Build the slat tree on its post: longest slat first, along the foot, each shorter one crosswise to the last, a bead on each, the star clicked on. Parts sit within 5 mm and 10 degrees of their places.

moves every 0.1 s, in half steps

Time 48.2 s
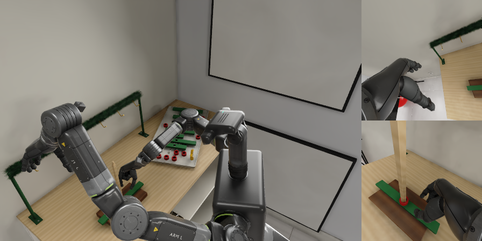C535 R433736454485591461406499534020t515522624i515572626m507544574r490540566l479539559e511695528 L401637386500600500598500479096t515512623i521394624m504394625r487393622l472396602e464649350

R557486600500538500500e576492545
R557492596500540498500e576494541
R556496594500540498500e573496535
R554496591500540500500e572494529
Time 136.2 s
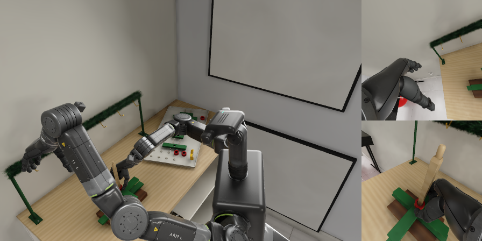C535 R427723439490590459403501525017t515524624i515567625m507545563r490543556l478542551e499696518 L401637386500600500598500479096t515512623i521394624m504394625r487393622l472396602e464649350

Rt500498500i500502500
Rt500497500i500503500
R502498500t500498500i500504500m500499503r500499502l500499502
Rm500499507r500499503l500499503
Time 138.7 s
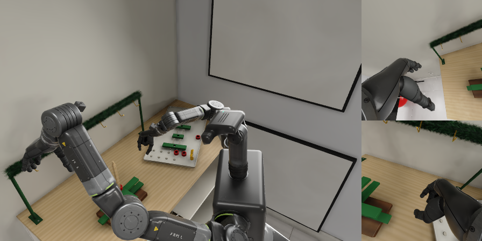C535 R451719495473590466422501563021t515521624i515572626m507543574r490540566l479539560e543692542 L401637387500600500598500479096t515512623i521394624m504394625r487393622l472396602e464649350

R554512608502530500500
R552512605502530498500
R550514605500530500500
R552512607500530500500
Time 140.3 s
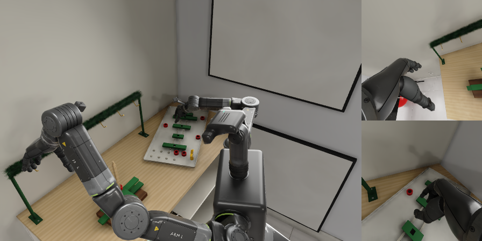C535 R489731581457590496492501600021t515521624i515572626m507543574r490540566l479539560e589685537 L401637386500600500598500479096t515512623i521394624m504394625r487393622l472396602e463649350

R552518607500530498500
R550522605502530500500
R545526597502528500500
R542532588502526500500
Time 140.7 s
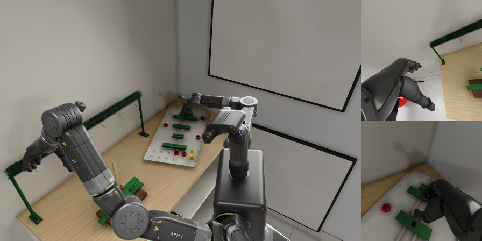C535 R499736601458591504510501599021t515521624i515572626m507543574r490540566l479539560e588685537 L401637387500600500598500479096t515512623i521394624m504394625r487393622l472396602e463649350

R534536569502522500500
R524534546502514500500
R516524526502508500500
R507510511
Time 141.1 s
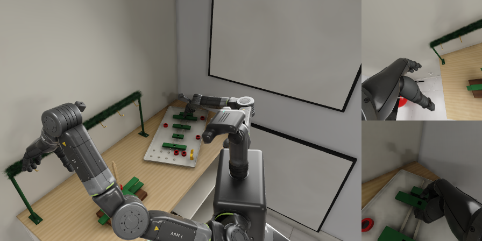C535 R503742610458590508519500598021t515521624i515572626m507543574r490540566l479539560e584686539 L401637387500600500598500479096t515512623i521394624m504394625r487393622l472396602e463649350

R502500500500502500500
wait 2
R500496498
hold
R500496498
R498494496
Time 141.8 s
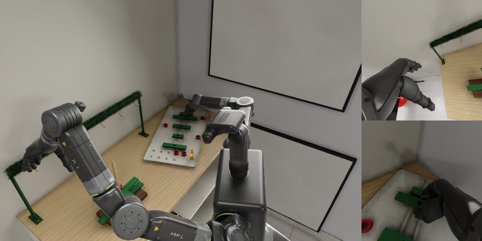C535 R503742610458591508520500598021t515521624i515572626m507543574r490540566l479539560e584686539 L401637386500600500598500479096t515512623i521394624m504394625r487393622l472396602e463649350

hold
hold
hold
R503510508
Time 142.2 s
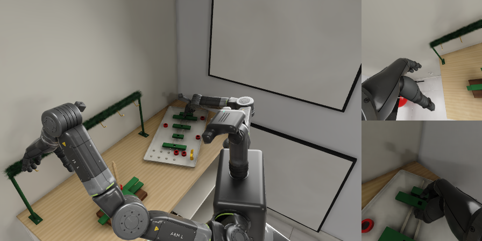C535 R503742610458591508520500598021t515521624i515572626m507543574r490540566l479539560e584686539 L401637386500600500598500479096t515512623i521394624m504394625r487393622l472396602e463649350

R506522517
R505534514
R503534506
R500530500
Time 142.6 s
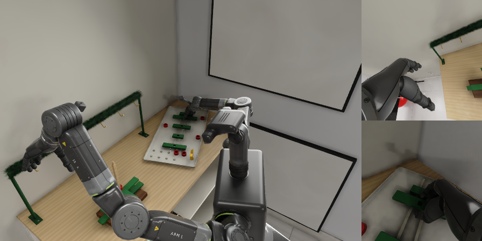C535 R503748613458591508520501598021t515521624i515572626m507543574r490540566l479539560e582687539 L401637387500600500598500479096t515512623i521394624m504394625r487393622l472396602e463649350

R502520498
R502510496
hold
hold
Rt500502500i500497500
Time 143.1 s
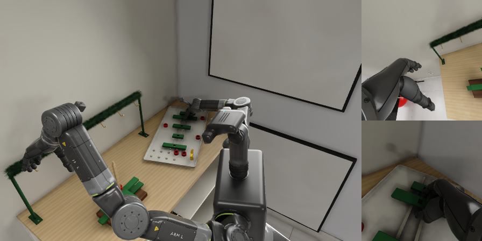C535 R503751613458591508520500598021t515521624i515572625m507543574r490540566l479539560e581687540 L401637387500600500598500479096t515512623i521394624m504394625r487393622l472396602e463649350

Rt500504500i500495500
Rt500504500i500495500
Rt500504500i500495500
Rt500503500i500494500
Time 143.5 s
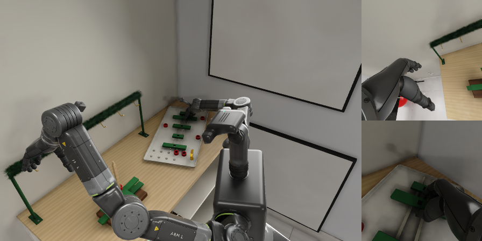C535 R503751613458591508520500598016t515525624i515568626m507543574r490540566l479539560e581687540 L401637387500600500598500479096t515512623i521394624m504394625r487393622l472396602e463649350

Ri500495499
Rt501511497i502488496m500500498r500501498l500501498
Rt502519494i503482493m500500497r500500497l501500497
Rt502521493i503481493m500500497l501501497
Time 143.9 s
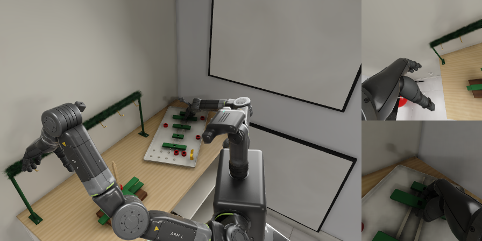C535 R503751613458591508520500598014t515525624i516565625m507543573r490540565l478539559e581687540 L401637387500600500598500479096t515512623i521394624m504394625r487393622l472396602e463649350

Rt502521494i503480494m500500497r500500497l501501497
Rm500500497r500500497
Rm500500497l500500498
Ri502480493m500500497r500500497l500500498
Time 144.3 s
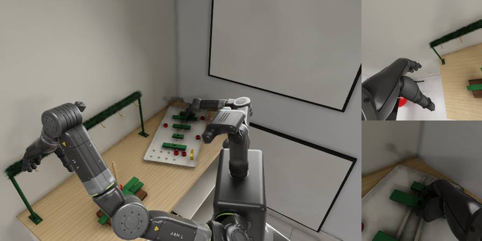C535 R503751613458591508520500598013t515526624i517565626m507543569r490540561l479540555e581687540 L401637387500600500598500479096t515512623i521394624m504394625r487393622l472396602e463649350

hold
R500486498m500500497r500501497l500501498
R500468498
R495448486502498500500
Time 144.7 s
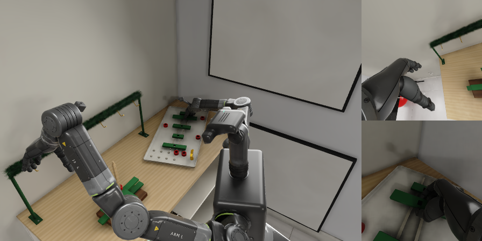C535 R503750613459591508520500598013t515526624i516565625m507543566r490541558l478541553e581687540 L401637387500600500598500479096t515512623i521394624m504394625r487393622l472396602e463649350

R485432464502494500500m500501498r500501498l500501498e521500494
R472428437500488500500
R462430416500482500500
R455436405500480500500m500501499r500502499
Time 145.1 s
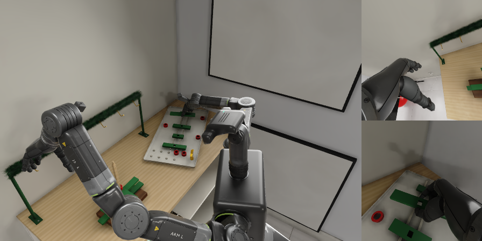C535 R500738605458591506515500599014t515526624i516565625m507544563r490542556l478542551e586686538 L401638386500600500598500479096t515512623i521394624m504394625r487393622l472396602e464649350

R451440397500478500500
R451446397498478500500
R450450393498478500500
R448452395498478500500
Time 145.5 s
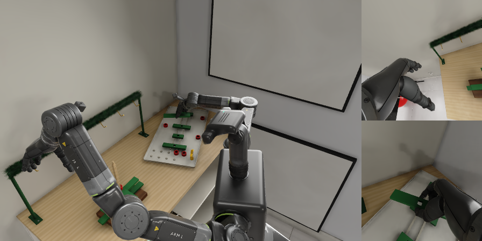C535 R489726583458591500499500600014t515526624i516565625m507545563r490543556l478542551e587685538 L401637386500600500598500479096t515512623i521394624m504394625r487393622l472396602e464649350

R448454393500478500500
R450454393500478500500
R450454393500476500500
R450452393498476500500
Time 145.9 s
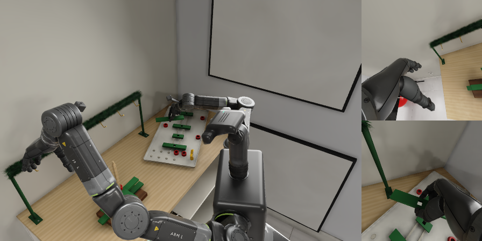C535 R479718563458591494485500599014t515526624i516565625m507545563r490543556l478542551e582686539 L401638386500600500598500479096t515512623i521394624m504394625r487393622l472396602e464649350

R448454393498476500500
R448454393500478500500
R448456393500478500500
R450456393500478500500e419506510
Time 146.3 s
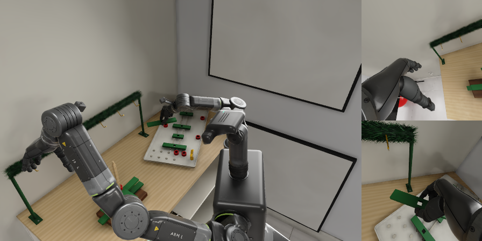C535 R469710542460591487470500595014t515526624i516565625m507545563r490543556l478542551e570689542 L401638387500600500598500479096t515512623i521394624m504394625r487393622l472396602e464649350

R450456393500478500500e411500506
R450452393500478500500e405496501
R450454393500478500500e398494494
R450454393500478500500e397488488
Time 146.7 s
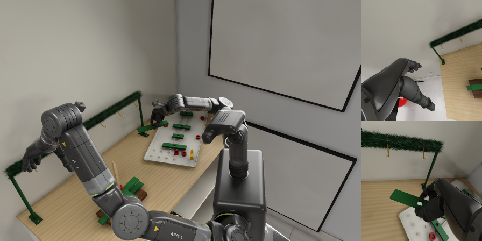C535 R459701521463591482456500590014t515526624i516565625m507545563r490543556l478542551e552689543 L401638386500600500598500479096t515512623i521394624m504394625r487393622l472396602e463649350

R450456393500480500500
R450454393498478500500
R450454391498478500500
R450454391500478500500
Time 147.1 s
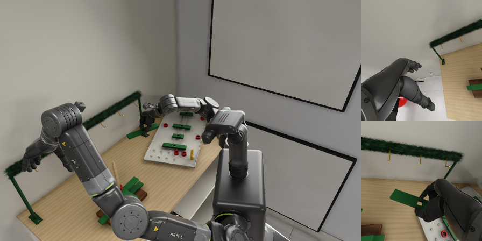C535 R450694504465591477445501584014t515526624i516565625m507545563r490543556l478542551e532686538 L401638386500600500598500479096t515512623i521394624m504394625r487393622l472396602e464649350

R450456389500480500500t503521494
R452454391500480500500e408468449
R454454391500480500500e415464444
R456454391500482502500e421460438
